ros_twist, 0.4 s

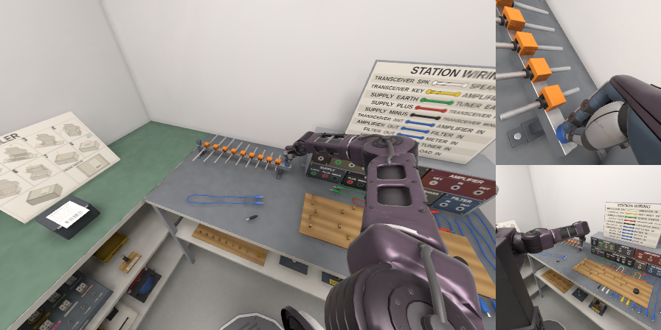R 552 -482 946, 2 0 -100, 94 -33 2, 0, tips 12 33 105, 20 39 105, 5 39 104, -8 34 51, -18 33 46. Base. Head -28 42. Camera 118 -38 1456, 66 -35 -67, -47 -88 0

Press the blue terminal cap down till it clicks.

twist: {linear: {x: 0.003, y: -0.002, z: 0.052}, angular: {x: 0.00, y: 0.00, z: 0.00}}
gripper: {position: 0.000}
thumb: {thumb_x: 0.000, thumb_y: 0.000, thumb_z: 0.000}
index: {index_x: 0.000, index_y: 0.000, index_z: 0.000}
middle: {middle_x: 0.000, middle_y: 0.000, middle_z: 0.000}
ring: {ring_x: 0.000, ring_y: 0.002, ring_z: -0.002}
little: {little_x: -0.001, little_y: 0.003, little_z: -0.003}
cmd_vel: {linear: {x: 0.000, y: 0.000}, angular: {z: 0.000}}
head: {pan: 0.00, tilt: 0.00}
